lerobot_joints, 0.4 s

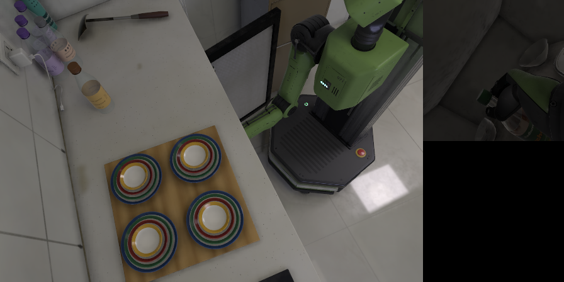R joints 10 -4 94 -15 88, 659 -109 199, 79 61 0, 61 -79 -3, 16, tips 16 28 124, 24 58 125, 6 61 125, -10 40 64. Torso joints 332. Base. Camera 711 272 1254, -17 -39 -90, -79 60 -11
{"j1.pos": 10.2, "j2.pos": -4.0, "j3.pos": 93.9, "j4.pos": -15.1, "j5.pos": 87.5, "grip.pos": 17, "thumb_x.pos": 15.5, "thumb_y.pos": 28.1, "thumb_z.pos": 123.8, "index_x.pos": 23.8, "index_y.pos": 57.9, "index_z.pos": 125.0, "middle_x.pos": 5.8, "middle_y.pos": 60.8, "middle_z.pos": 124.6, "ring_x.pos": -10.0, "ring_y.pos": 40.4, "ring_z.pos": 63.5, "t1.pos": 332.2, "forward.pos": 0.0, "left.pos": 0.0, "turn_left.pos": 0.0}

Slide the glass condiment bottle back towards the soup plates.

{"j1.pos": 10.2, "j2.pos": -4.0, "j3.pos": 93.9, "j4.pos": -15.1, "j5.pos": 87.5, "grip.pos": 1, "thumb_x.pos": 17.3, "thumb_y.pos": 48.9, "thumb_z.pos": 117.3, "index_x.pos": 21.0, "index_y.pos": 45.3, "index_z.pos": 120.3, "middle_x.pos": 5.3, "middle_y.pos": 50.1, "middle_z.pos": 119.7, "ring_x.pos": -10.0, "ring_y.pos": 40.4, "ring_z.pos": 58.8, "t1.pos": 332.1, "forward.pos": 0.0, "left.pos": 0.0, "turn_left.pos": 0.0}
